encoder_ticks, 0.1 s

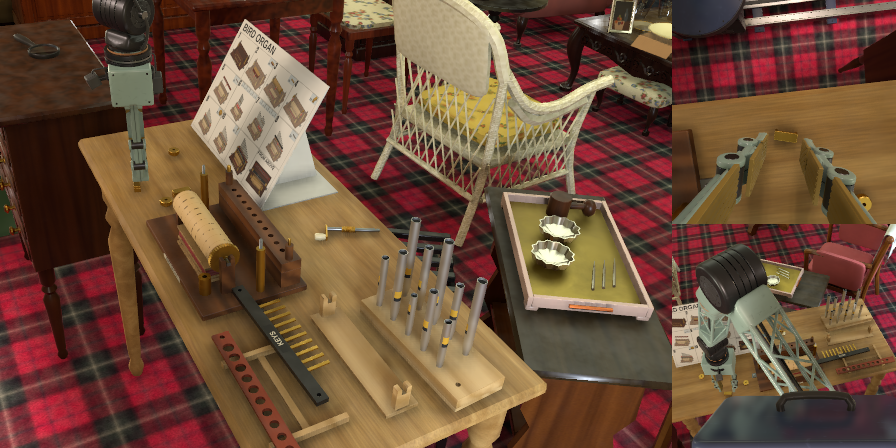R joints -29 46 114 0 21 -136, 648 341 841, 0 0 -100, 26 97 0, 46. Torso joints 154. Camera 295 -1013 1648, 44 69 -57, 86 -50 7
1719,2568,3340,2049,2284,497,46,154

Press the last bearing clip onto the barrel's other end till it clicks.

1720,2568,3341,2057,2282,490,46,154
